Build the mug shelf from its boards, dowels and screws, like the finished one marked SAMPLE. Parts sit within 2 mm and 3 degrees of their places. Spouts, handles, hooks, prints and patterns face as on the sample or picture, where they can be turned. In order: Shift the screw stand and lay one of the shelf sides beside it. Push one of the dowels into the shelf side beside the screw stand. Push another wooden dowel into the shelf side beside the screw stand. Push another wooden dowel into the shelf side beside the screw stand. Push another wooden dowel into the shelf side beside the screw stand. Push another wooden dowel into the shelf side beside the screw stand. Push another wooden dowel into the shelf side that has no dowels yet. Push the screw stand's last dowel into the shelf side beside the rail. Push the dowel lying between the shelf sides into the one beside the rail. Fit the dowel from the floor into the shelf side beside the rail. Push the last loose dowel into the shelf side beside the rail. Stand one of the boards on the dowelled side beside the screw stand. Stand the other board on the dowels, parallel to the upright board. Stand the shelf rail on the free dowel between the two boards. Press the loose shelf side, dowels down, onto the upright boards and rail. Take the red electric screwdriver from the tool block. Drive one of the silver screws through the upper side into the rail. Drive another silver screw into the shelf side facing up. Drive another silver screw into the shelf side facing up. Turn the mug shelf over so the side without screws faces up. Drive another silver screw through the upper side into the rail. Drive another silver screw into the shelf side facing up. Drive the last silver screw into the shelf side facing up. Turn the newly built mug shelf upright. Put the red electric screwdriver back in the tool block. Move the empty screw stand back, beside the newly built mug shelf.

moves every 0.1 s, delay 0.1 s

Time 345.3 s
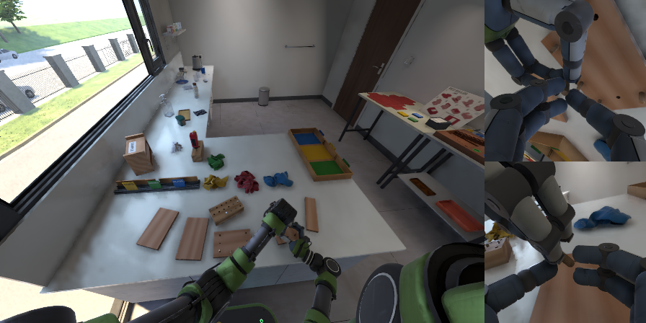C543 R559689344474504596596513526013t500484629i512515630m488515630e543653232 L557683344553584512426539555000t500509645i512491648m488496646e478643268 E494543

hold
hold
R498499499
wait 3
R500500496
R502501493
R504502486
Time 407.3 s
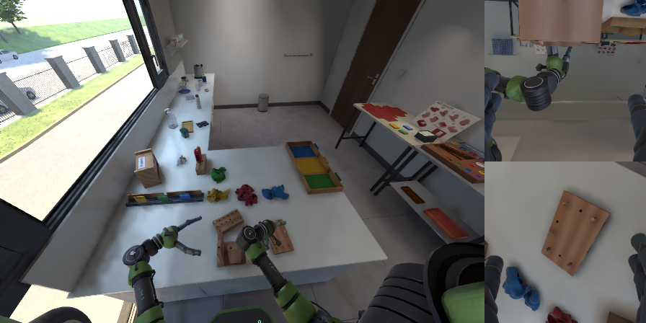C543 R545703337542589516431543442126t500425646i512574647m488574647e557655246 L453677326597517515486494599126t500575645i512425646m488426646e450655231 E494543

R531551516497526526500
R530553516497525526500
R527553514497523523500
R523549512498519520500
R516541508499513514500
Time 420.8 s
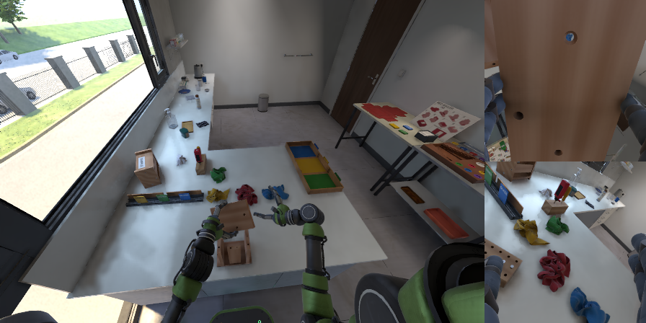C543 R529666362443529577553441561126t500425646i512574647m488574647e555655246 L488660337542564564471442577113t500564646i512434647m488434647e433650209 E494543

L503515488469498523500
L502516490468500522500
L502517491467502521500
L501519493467503520500
L501524494470504517500
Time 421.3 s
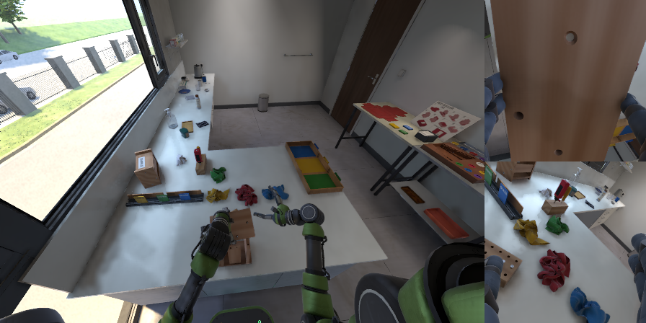C543 R529666362443529577553441561126t500425646i512574647m488574647e555655246 L489668331515595528485474595113t500564646i512434647m488434647e441655229 E494543

L501528496475504514500
L500529497484502509500
L499524498492501504500
L499515498
hold
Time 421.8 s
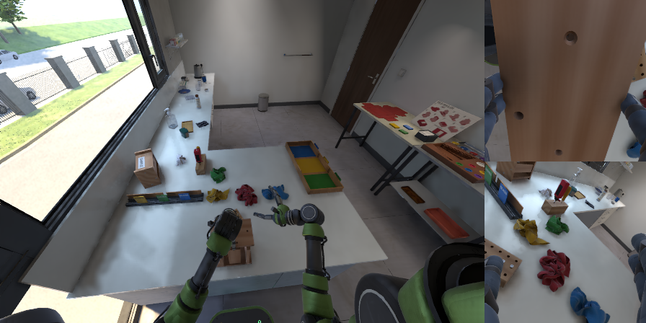C543 R529666362443529577553441561126t500425646i512574647m488574647e555655245 L489679329500600500491500600113t500564646i512434647m488434647e449655243 E494543

hold
hold
hold
Rt500507500i500493500m500493500 L499503499
Rt500512500i500488500m500488500 L499506499500500499500
Ri500488500 L499508498
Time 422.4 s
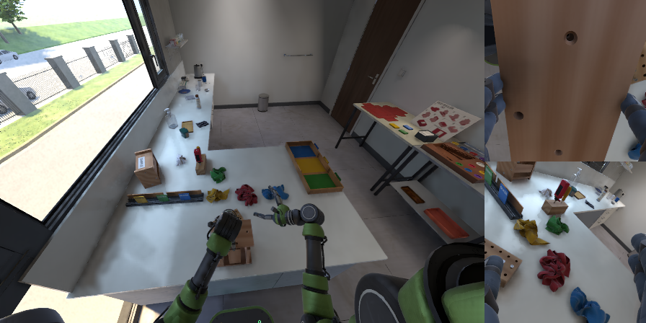C543 R529666362443529577553441561126t500426646i512573647m488573647e555655246 L489681330500600500491500600113t500564646i512434647m488434647e449655242 E494543

Rt500510499i500489499m500490499 L500507498
Rt500510499i500489499m500490499 L500507498
Rt500511500i500489500m500489500 L500506499
Rt500511500i500488500m500488500 L500506499
Rt500512500i500487500m500488500 L499507500
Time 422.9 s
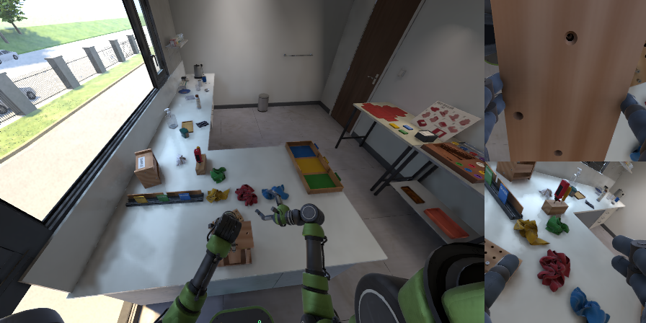C543 R529666362443529577553441561093t500444646i512554646m488555646e555655246 L489684329501600500491500600113t500564646i512434646m488434647e448655241 E494543

Rt500511500i500488500m500488500
Rt500511500i500488500m500488500 L499506499
Rt500512500i500488500m500488500
Rt500512500i500488500m500488500
Rt500512500i500488500m500488500
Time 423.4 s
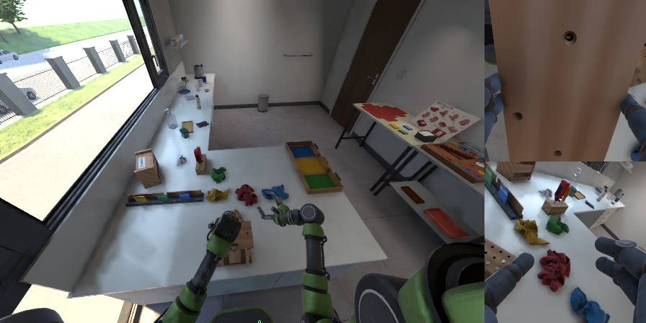C543 R529666362443529577553441561059t500460646i512537646m488537647e555655246 L489685330501600500491500600113t500564646i512433646m488433646e448655242 E494543

Rt500512500i500488500m500488500
Rt500513500i500488500m500488500
Rt500513500i500488500m500488500
Rt500502500i500499500m500498500
Rt500512495i500491497m500490497
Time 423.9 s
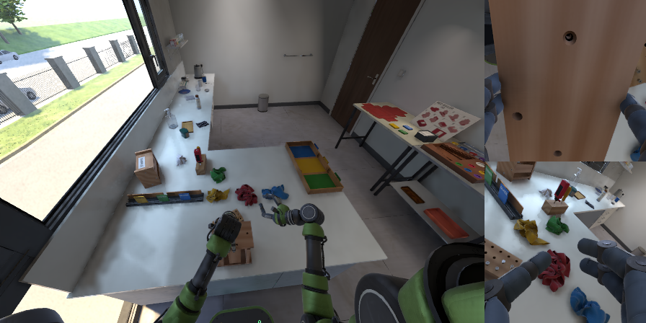C543 R529666362443529577553441561024t500479646i512519647m488520647e555655246 L489685330501600500491500600113t500564646i512433646m488433646e448655242 E494543

Rt500505500i500496500m500496500
Rt500512496i500491497m500491497
Rt500520490i500484493m500484493 Lt500459500i500538502m500538502
R498500497t500499501i500500501m500499501 L499503499t500480502i500518503m500518503
R496500494499501500500t500504499i500497500m500496500 L499500499t500501500i500500501m500500501
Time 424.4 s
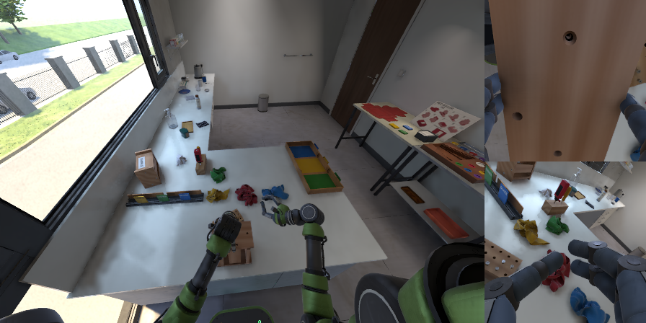C543 R529666362443529577553441561000t500493642i512509644m488509644e555655246 L489685330501600500491500600113t500564646i512433646m488433646e448655242 E494543

R493501488498503500500t500488506i500508504m500508504 L499499499t500501500i500498500m500498500
R489502481497505501500t500493503i500504502m500505502 Lt500503500i500497500m500497500
R484503473496506501500m500505502 Lt500503500i500497500m500497500
R480503466495507501500i500502501 L500498498t500509500i500495500m500495500
R477503461494508501500 L500494498
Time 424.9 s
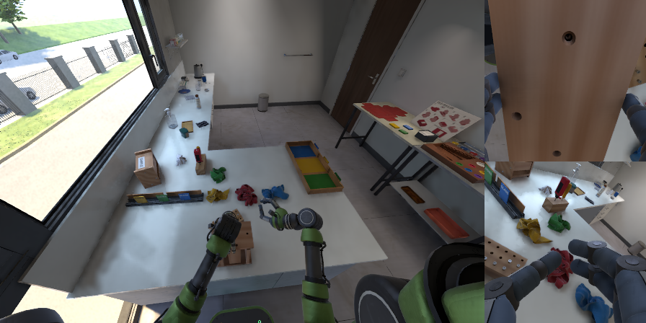C543 R526667357446531579556444560008t500487645i512512646m488513646e554655239 L489685329501600500491500600121t500567645i512429646m488429646e448655241 E494543

R476504459493509501500 L500488499m500498500
R476505458493509501500 L496483503i500500501
R477506460493509501500 L491481509i500501501m500501501
R479508463494508501500 L481484518
R482511468495507501500 L472490529
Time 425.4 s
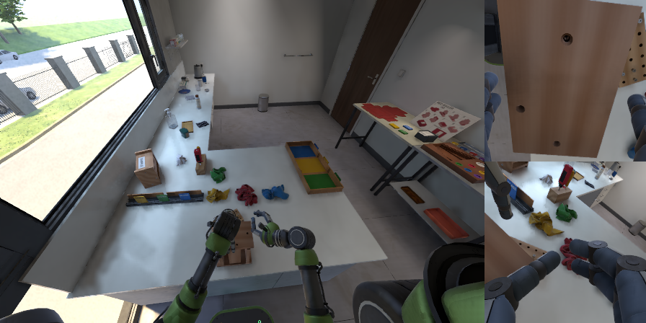C543 R517669341456538581564450558009t500486645i512513646m488513647e557651221 L488680331501600500491500600126t500575645i512425646m488425646e449655243 E494543

R486515476496505501500 L466495535
R490519484 L465499537
R494520492499501501500 L471502530
R498518496 L479507520
R499514498 L489509510
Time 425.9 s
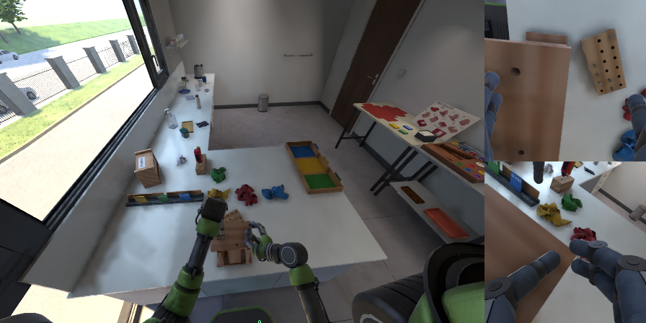C543 R511676332462542582569454556009t500486645i512513646m488513647e564647212 L475678344501600500491501600126t500575645i512426647m488426647e450654251 E494543

R500511498500500500500 L495511503502500500500
R500510498 L499510500503500501500
R500510498 L500510499504500501500
R500510499 L500510500
R500512499 L500512500503500500500
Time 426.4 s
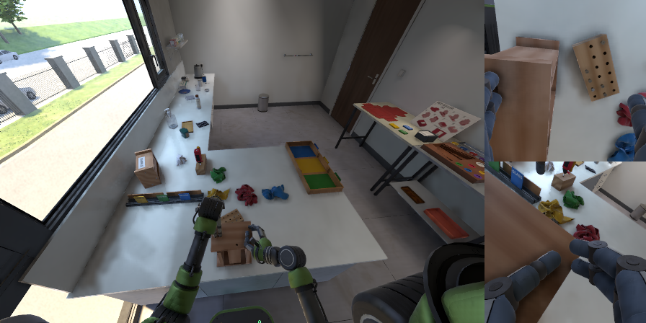C543 R511681332462542582569454556008t500487645i512513646m488513647e564647211 L473681347500600502491498600126t500575645i512425646m488425647e450654251 E494543

R501513499t500497501 L500514501504500500500
R501515500t500496502 L500516500
R502516500t500494503 L500518500505500501500i500504501m500503501
R502517500 L500519500506500501500i500505502m500505501
R502519500t500492503 L500521500507500501500i500506503m500506502
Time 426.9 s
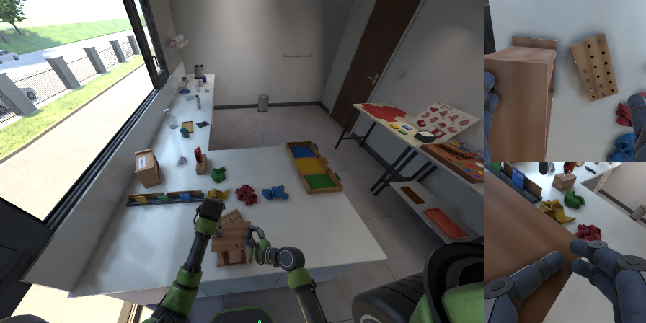C543 R511683332461541583570454555005t500491643i512513646m488513647e564647213 L473684349501600503491497600126t500575645i512422645m488422645e450654251 E494543

R502520501t500490504 L500522500i500508504m500507503
R503520501t500489504 L499522500507500501500i500509504m500509504
Rt500487504 L499520499i500511505m500510504
Rt500486505 Li500513505m500512505
Rt500484505 L499519499508499501500i500514506m500513505
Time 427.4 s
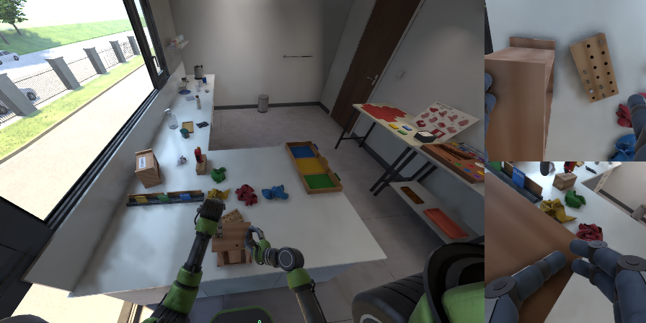C543 R511685333461540583570455555004t500492643i512513646m488513647e564648214 L473686350500600503492497600126t500575645i512420644m488420644e450654253 E494543

Rt500483505m500499500 Li500515506m500514505
Rt500482505 Li500516506m500515506
Rt500481506 L499518500i500517507
R502514501t500479506 L499516500507499501500i500518507m500516507
R502512501t500478506 L499514499506499500500i500519507m500517507
R502509501t500477506 L499511499505499500500i500519507m500517506
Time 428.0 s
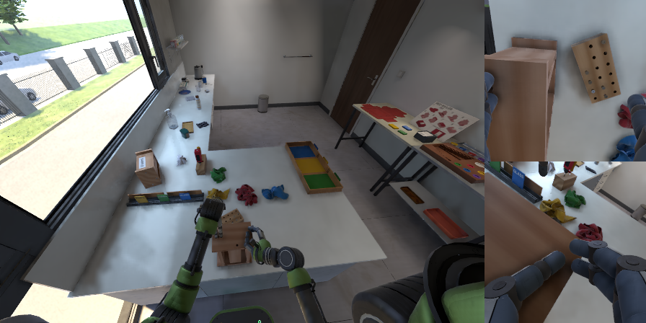C543 R511685333461541583570455555004t500491644i512513646m488513647e563648214 L473685350500600502491498600126t500575645i512422645m488422645e450654253 E494543

R501507501t500477506 L499508499505500500500i500519507m500517506
R501505501t500476506 L499506500504500501500i500519506m500517505
R500503500t500477505 L499503500504500501500
R499501500t500477505 L499501500503499500500i500517505
R498500499 L499499500502499500500m500513504
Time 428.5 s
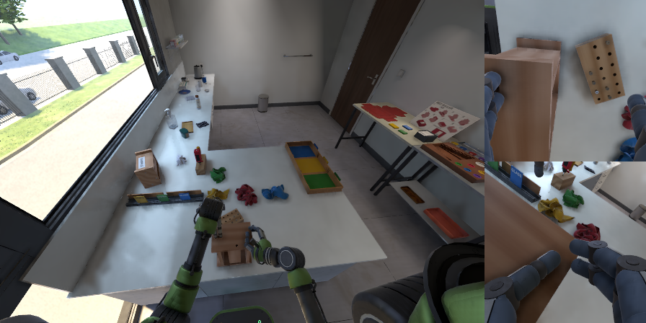C543 R511684333462541583570454555010t500485646i512513646m488513647e563647212 L472685348501600499492501600126t500575645i512428648m488429648e449654252 E494543

R497498499 L499497500i500513504m500510503
R498498499 L499496500501500500500i500509502m500506502
R498497499t500487502 L499495500i500505501m500501501
R499496499t500492501 L499493499i500499500m500496499
R499491499t500496500 L500489499i500491498m500490497
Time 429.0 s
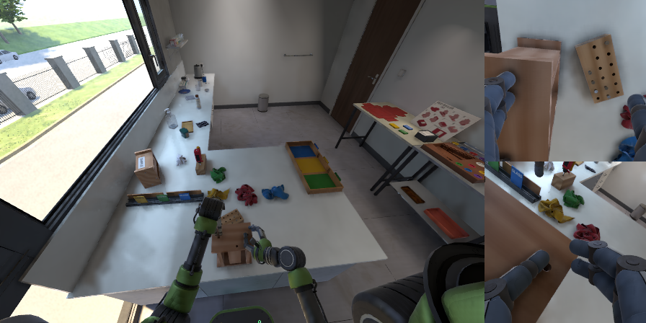C543 R511682332462542582570454555022t500473649i512513646m488513647e564647211 L473683347501600499491501600119t500575645i512440651m488437651e450654251 E494543

R499486499t500501500 L500485499i500488496m500490496
R499481499t500509498 L500481499i500489496m500492497
R500480499t500513497 L500480498
R500486498t500512497 L500485498
Rt500508498
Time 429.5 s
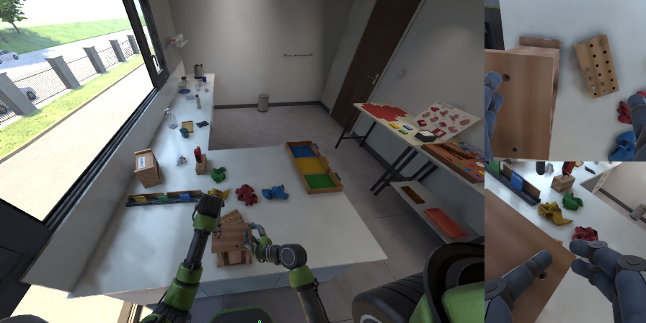C543 R511676332462542582569454556016t500480647i512513646m488513647e564647211 L473677347501600500491500600126t500575645i512427647m488427647e450654253 E494543

R500498499
hold
L500500499
hold
hold
R500500498
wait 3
R498498504499500500500t500495500i500505500m500505500 L497498498t500495500i500505500m500504500
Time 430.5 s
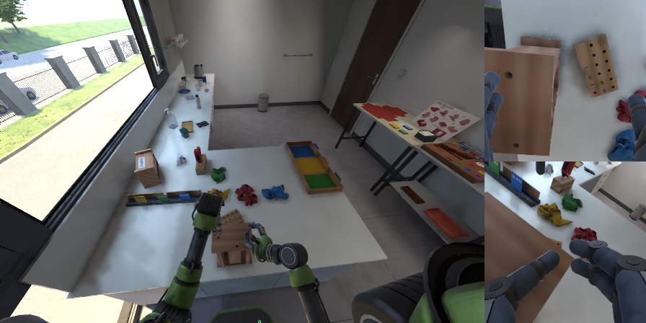C543 R511675331462542582569454556010t500485646i512513646m488513647e564647211 L473675347501600500491500600126t500575645i512427647m488427647e451654253 E494543

R497495511497500501500t500487500i500513500m500514500 L494495496501499500500t500488500i500512500m500511500
R494490522494500502500t500479500i500521500m500521500 L489491494501498500500t500488500m500511500
R491486531491499503500t500476500i500525500m500525500 L485488493t500489499i500511499m500510499
R489483536489499504500 L483486492500497500500t500489499i500511499m500510499
R489483538489499504500 L482485492500497500500t500488500i500511500m500510500
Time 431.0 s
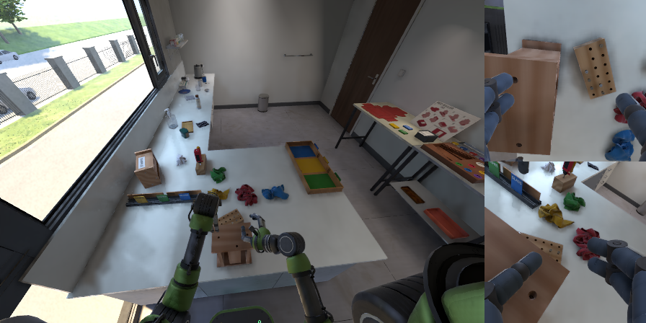C543 R509672339460547579570460559054t500463646i512534647m488534647e561651220 L469673345501600501489499599104t500561645i512441647m488440647e450654252 E494543

R491486532490500503500 L485487492t500487500i500512500m500511500
R494489523493500502500 L488490494t500487500i500513500m500512500
R497493512 L494494495501499500500t500488500i500512500m500511500
Lt500489500i500511500m500512500
Lt500495500i500505500m500505500
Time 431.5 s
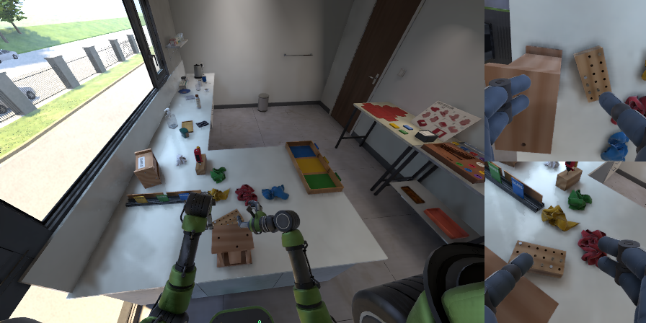C543 R506667350458554573571470563067t500457646i512541646m488541647e557655238 L464668343501600501487499599068t500543645i512458646m488456647e449654251 E494543

Lt500496500i500504500m500505500
Lt500497500
Lt500487498i500510499m500510499
Lt500496500i500503500m500503500
Lt500502500i500499500m500501500
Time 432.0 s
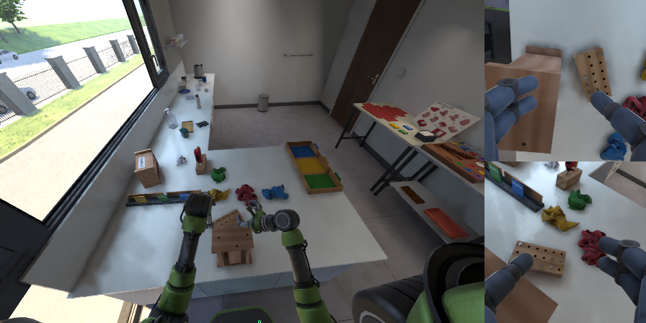C543 R506667350458554573571470563067t500457646i512541646m488541647e557655239 L464668343501600502486499599049t500532645i512467646m488465646e449654251 E494543

B500498500
Li500497500 B499494500
B498489500
B497485500
B496480500
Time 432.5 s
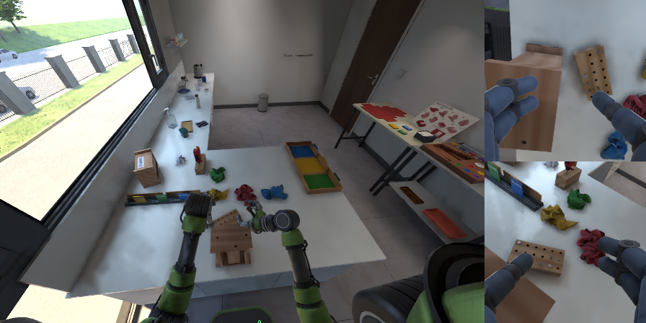C543 R507667350458554573571469563067t500457646i512541646m488541647e558655238 L465668343501600502486499599055t500537645i512464646m488465647e449654251 E494543

B495476500
B494472500
B494468500
B493464501
B492460501
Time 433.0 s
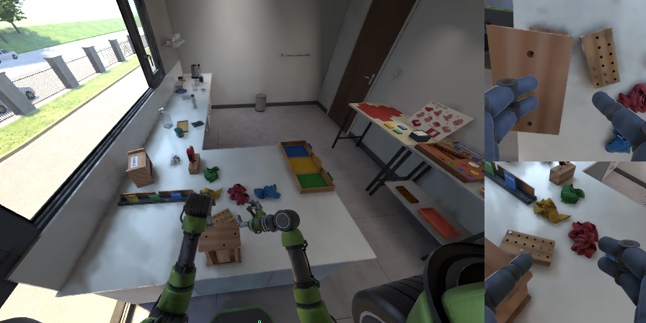C543 R506667350458554573571470563067t500457646i512541646m488541647e556655239 L464668343501600502486499599055t500537645i512464646m488465647e448654251 E494543

B491456501
B491452500
B490449500
B489446500
B488442501
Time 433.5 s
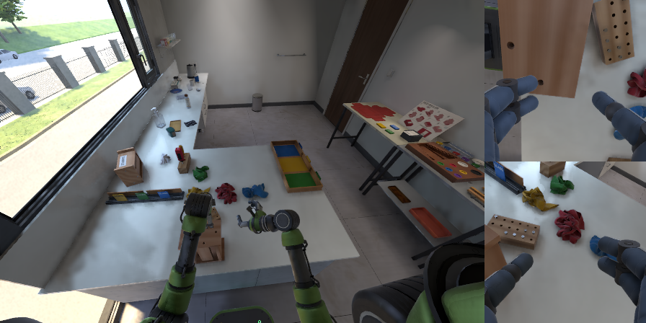C543 R506667350458554573571470563067t500457646i512541646m488541647e555655239 L464668343501600502486499599055t500537645i512464646m488465647e446654251 E494543

B488439501
B488437500
R501499499 L501499499 B487435500
B487433501
B486430501
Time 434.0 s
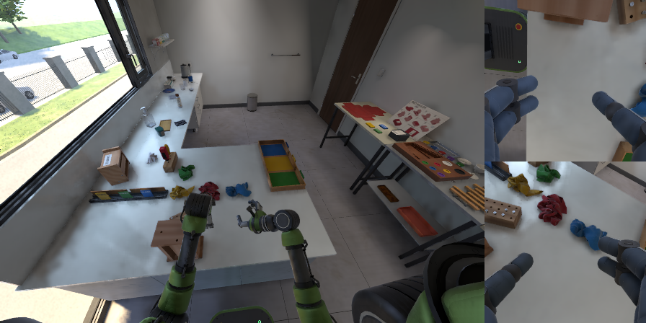C543 R506667350458554573571470563067t500457646i512541646m488541647e554655239 L464668343501600502486499599055t500537645i512464646m488465647e446654251 E494543

B486429500
B486427500
B486426501
B485425501
B485425501
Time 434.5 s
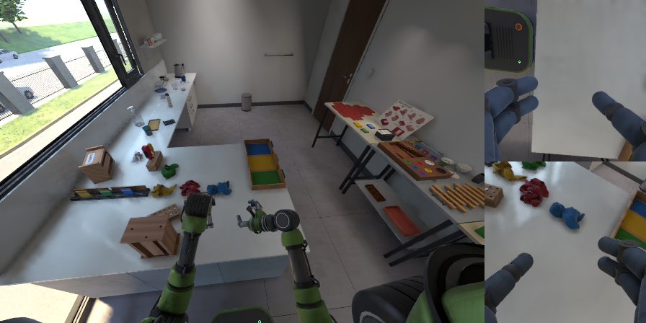C543 R506667350458554573571470563067t500457646i512541646m488541647e554655239 L464668343501600502486499599055t500537645i512464646m488465647e445654251 E494543

B485424500
B485424501
B485424501
B485424501
B485425500
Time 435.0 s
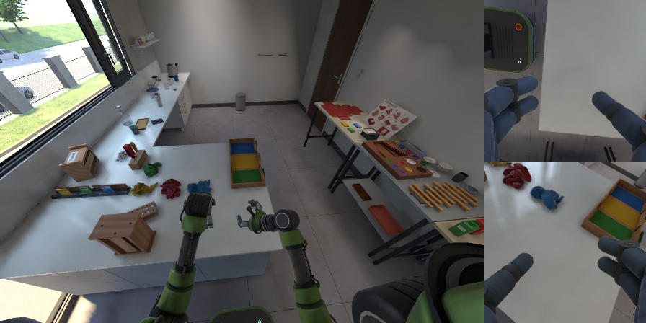C543 R506667350458554573571470563067t500457646i512541646m488541647e553655239 L464668343501600502486499599055t500537645i512464646m488465647e445654251 E494543

B486426500
B486428501
B486429501
B486431501
B487432500
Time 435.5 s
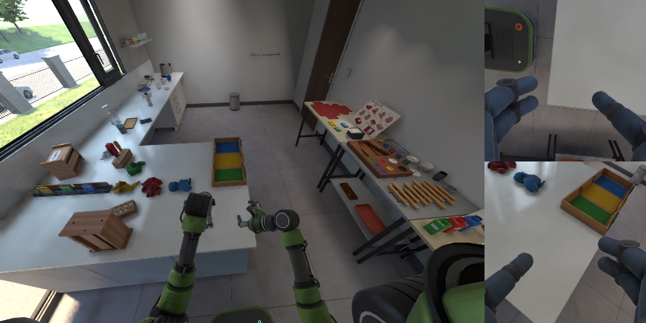C543 R506667350458554573571470563067t500457646i512541646m488541647e553655239 L464668343501600502486499599055t500537645i512464646m488465647e445654251 E494543

B487434500
B488437500
B488440501
B489443501
B489446501
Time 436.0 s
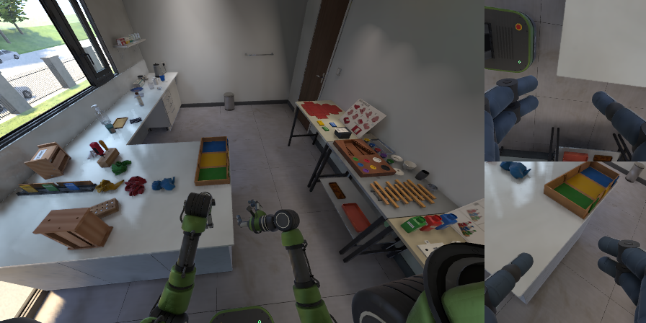C543 R506667350458554573571470563067t500457646i512541646m488541647e554655239 L464668343501600502486499599055t500537645i512464646m488465647e445654251 E494543

B490449500
B491453500
B492456500
B492460501
B492464501
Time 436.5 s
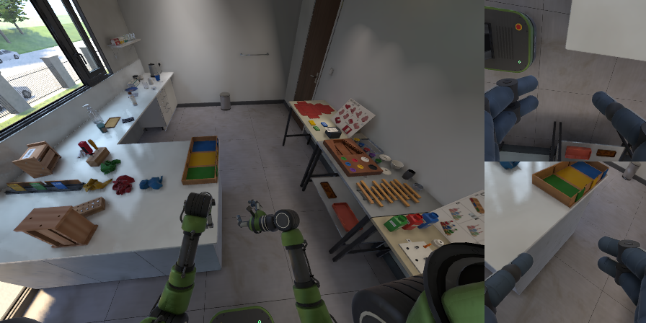C543 R506667350458554573571470563067t500457646i512541646m488541647e554655239 L464668343501600502486499599055t500537645i512464646m488465647e446654251 E494543

B493468500
L498500498500500500500 B495472500
L498500498 B496476500
B496481500
B497485500
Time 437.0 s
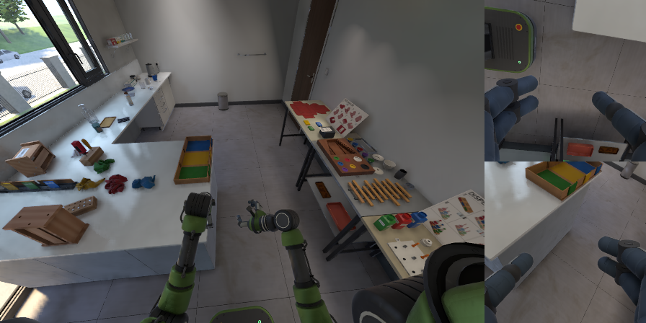C543 R506667350458554573571470563067t500457646i512541646m488541647e555655239 L464668343501600501486499599055t500537645i512464646m488465647e447654251 E494543

B498490500
B499494500
B500497501
B504496502
B510492505
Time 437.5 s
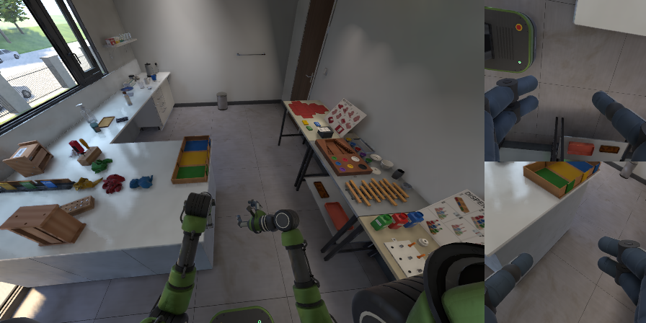C543 R506667350458554573571470563067t500457646i512541646m488541647e557655239 L464668343501600501486499599055t500537645i512464646m488465647e448654251 E494543

B516487508
B522481511
B527476513
B532472516
B537469518
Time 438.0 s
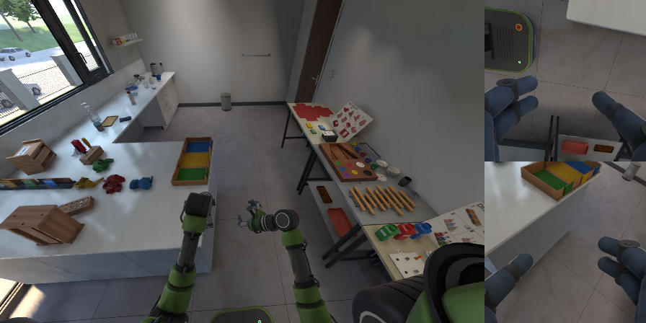C543 R506667350458554573571469563067t500457646i512541646m488541647e557655237 L464668343501600502486499599055t500537645i512464646m488465647e448654250 E494543

B542465520
B546461522
B549459524
B552456526
B554454527
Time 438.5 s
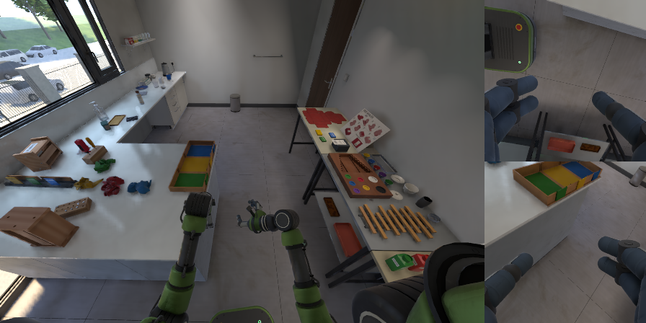C543 R506667350458554573571470563067t500457646i512541646m488541647e556655236 L464668343501600501486499599055t500537645i512464646m488465647e447654249 E494543

B556452528
B558452528
B559451529
B559451529
B559451529
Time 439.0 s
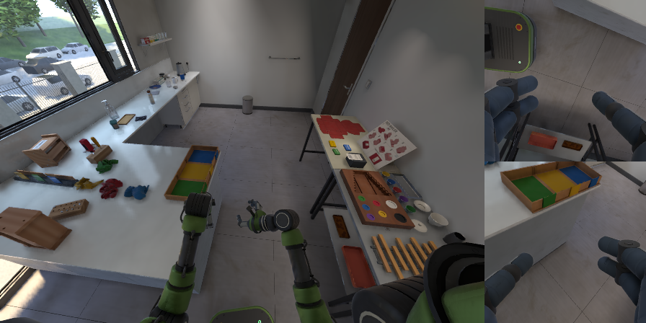C543 R506667350458554573571470563067t500457646i512541646m488541647e555655235 L464668343501600501486499599055t500537645i512464646m488465647e447654248 E494543

B558452528
B556453528
B553454527
B551457525
B548460523
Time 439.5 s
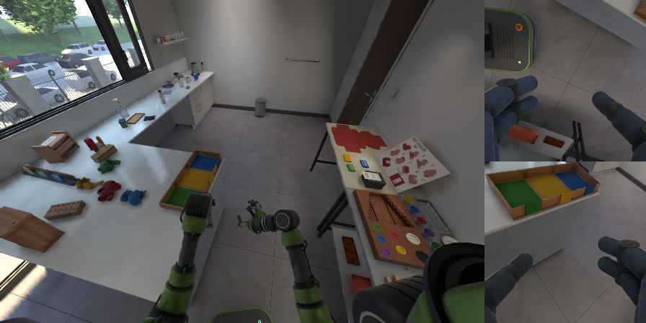C543 R506667350458554573571470563067t500457646i512541646m488541647e555655235 L464668342501600501486499599055t500537645i512464646m488465647e447654248 E494543

B544463521
B540466520
B535470518
B530474515
B525478512
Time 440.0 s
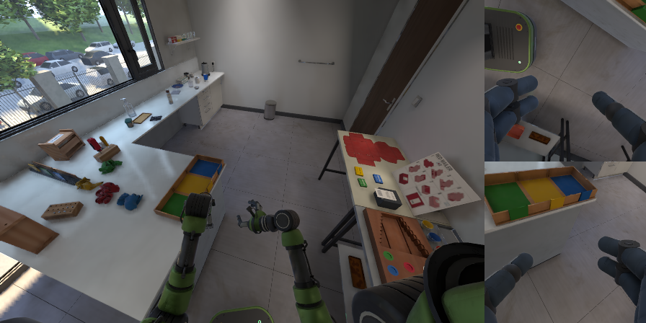C543 R506667349458554573571470564067t500457646i512541646m488541647e556655235 L464668342501600501486499599055t500537645i512464646m488465647e447654248 E494543

B520483510
B514488507
B507493504
B503497501
B502498501
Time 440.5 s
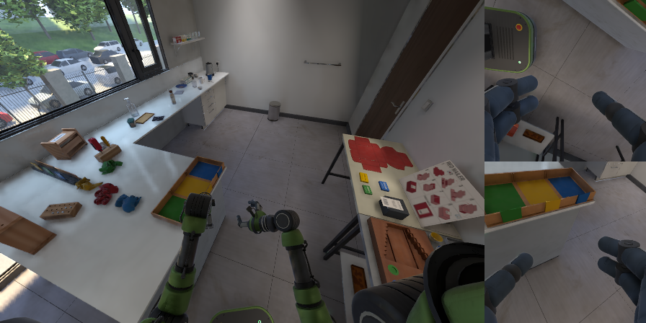C543 R506667349458554573571470564067t500457646i512541646m488541647e557655237 L464668342501600501486499599055t500537645i512464646m488465647e448654249 E494543

B505497501
B508494503
B512492503
B515489504
B519487505
